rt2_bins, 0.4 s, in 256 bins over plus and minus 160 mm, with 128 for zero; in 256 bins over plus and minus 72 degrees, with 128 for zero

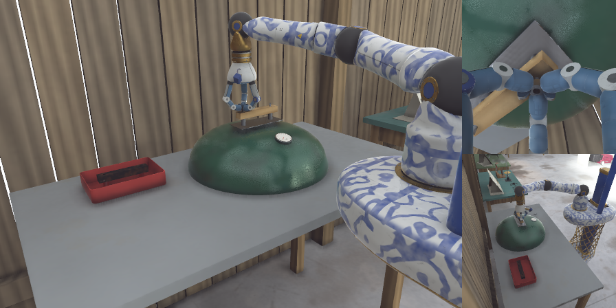R 662 39 195, 1 0 -100, 96 29 1, 10, tips 0 -15 132, 10 4 131, -12 6 131. Base. Camera -259 693 481, 78 -51 -36, -56 -83 -3

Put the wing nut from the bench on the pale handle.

0 128 127 125 128 128 127 255 128 127 128 130 129 129 127 129 129 128 128 128
